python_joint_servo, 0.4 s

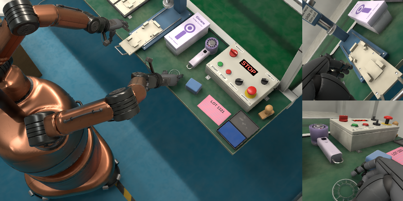R joints 26 54 20 108 25 -48 8, 606 -222 16, 56 36 -74, 56 -83 2, 40, tips 13 3 105, 13 75 106, 5 37 63, -8 34 55. L joints -52 47 -45 113 33 0 -14, 518 45 110, 0 0 -100, -100 0 0, 81, tips 13 10 103, 18 -89 104, 3 -89 105, -11 -90 102. Torso joints 54. Camera 112 -803 1513, 21 34 -92, 77 -64 -6
right.servo_j([0.449, 0.945, 0.344, 1.889, 0.440, -0.844, 0.131])
right.gripper.move(0.040)
right.move_thumb(0.013, 0.003, 0.105)
right.move_index(0.013, 0.075, 0.106)
right.move_middle(0.005, 0.037, 0.063)
right.move_ring(-0.008, 0.034, 0.055)
left.servo_j([-0.910, 0.821, -0.780, 1.977, 0.580, 0.005, -0.238])
left.gripper.move(0.081)
left.move_thumb(0.013, 0.010, 0.103)
left.move_index(0.018, -0.089, 0.104)
left.move_middle(0.003, -0.089, 0.105)
left.move_ring(-0.011, -0.090, 0.102)
torso.move(0.054)

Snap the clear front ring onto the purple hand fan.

right.servo_j([0.451, 0.949, 0.343, 1.889, 0.435, -0.846, 0.134])
right.move_thumb(0.013, 0.004, 0.105)
